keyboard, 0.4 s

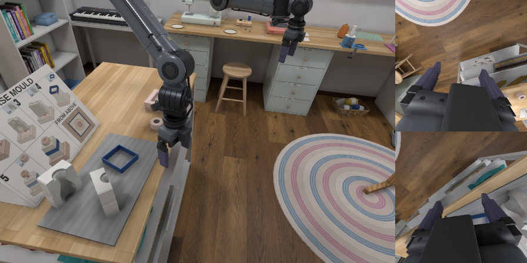R -43 548 522, 0 100 0, -57 0 -82, 94. L 427 435 1046, 0 100 0, -63 0 -78, 94. Base. Camera 1526, 3 66 75, 100 -5 0

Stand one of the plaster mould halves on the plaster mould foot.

R> a110 r24 s10 q2
